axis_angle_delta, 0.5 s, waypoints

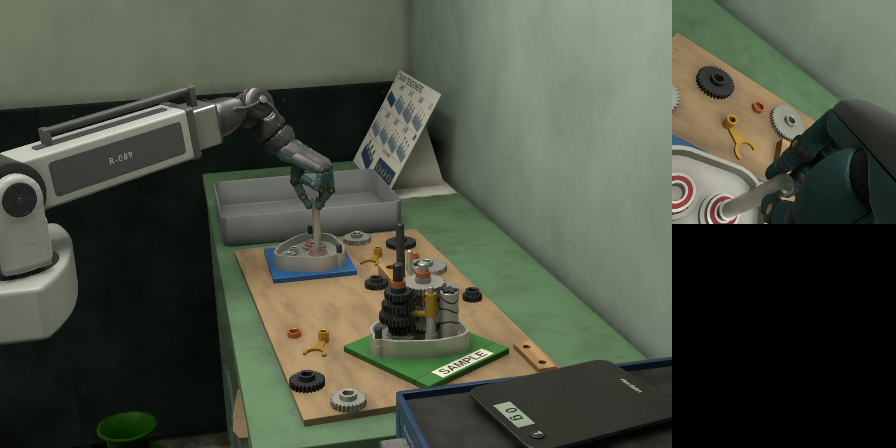R 611 231 153, -1 -3 -100, 98 -21 0, 7, tips 16 36 122, 24 60 122, 6 56 122, -8 29 64, -17 31 57. Base. Camera 305 -1556 695, 18 93 -31, 98 -20 -4

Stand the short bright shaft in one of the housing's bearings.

position: -0.1 0.0 -0.4; gripper: 0.0; thumb: 0.1 1.0 -0.3; index: -0.1 -0.6 -0.1; middle: 0.0 -0.2 -0.1; ring: 0.0 0.0 -0.1; little: 0.0 -0.1 0.1
base: 0.0 0.0 0.0
